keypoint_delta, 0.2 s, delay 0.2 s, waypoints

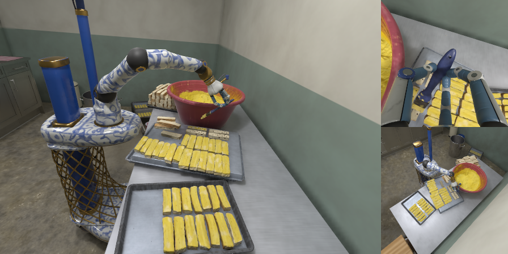R 226 371 999, 65 76 0, -17 14 -98, 16, tips 0 -26 147, 7 8 142, -7 9 142. Base. Camera 1489, 3 47 88, 100 -7 0

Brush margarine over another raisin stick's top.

R496409533478504540498500568t500535479i501479494m501478493 B500500500
